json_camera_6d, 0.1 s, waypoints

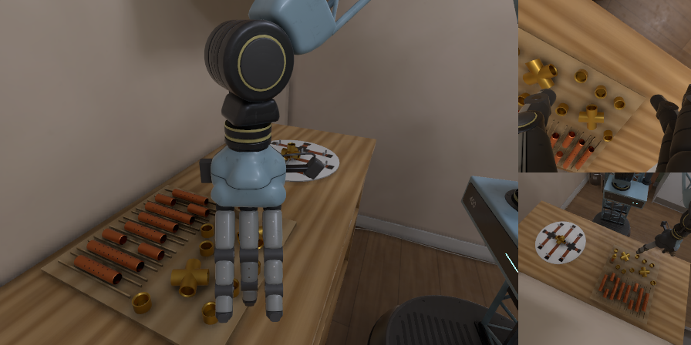R -15 117 453, 0 88 47, 3 47 -88, 144, tips 0 -86 177, 30 119 162, 0 82 180, -30 119 162. Base. Camera 437, 1 -88 -47
{"arm": {"position": [-0.015, 0.117, 0.453], "rotation": [1.000, -0.008, 0.025, 0.025, 0.468, -0.884], "gripper": 0.144, "thumb": [0.000, -0.086, 0.177], "index": [0.030, 0.119, 0.162], "middle": [0.000, 0.082, 0.180], "ring": [-0.030, 0.119, 0.162]}, "base": [0.000, 0.000, 0.000]}

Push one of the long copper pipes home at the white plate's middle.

{"arm": {"position": [-0.039, 0.109, 0.479], "rotation": [0.990, -0.060, 0.125, 0.139, 0.465, -0.875], "gripper": 0.145, "thumb": [0.000, -0.085, 0.177], "index": [0.030, 0.125, 0.157], "middle": [0.000, 0.081, 0.180], "ring": [-0.030, 0.125, 0.157]}, "base": [0.001, 0.000, 0.000]}
